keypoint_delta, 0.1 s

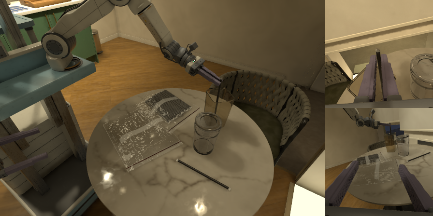R -363 438 364, 81 7 58, 54 29 -79, 80. L 224 411 657, 76 31 -58, -63 9 -77, 8. Camera 1411, 0 64 77, 100 0 0

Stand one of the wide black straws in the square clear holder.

R500500500 L503540495500504501505500508
